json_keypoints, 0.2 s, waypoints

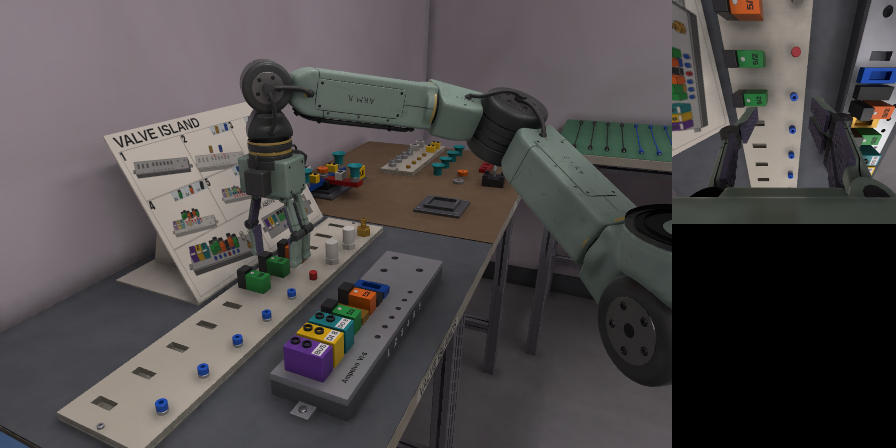R 740 -45 98, -1 0 -100, -100 0 1, 66. Base. Camera 333 535 425, 43 -82 -38, -89 -46 -2
{"arm": {"points": [741.6, -45.9, 217.6, 783.5, -45.4, 97.2, 697.4, -45.5, 98.0]}, "base": [0.0, 0.0, 0.000]}

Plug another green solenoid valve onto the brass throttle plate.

{"arm": {"points": [791.4, -48.9, 202.8, 834.9, -48.6, 83.0, 748.8, -49.1, 82.7]}, "base": [-0.1, -0.3, 0.000]}
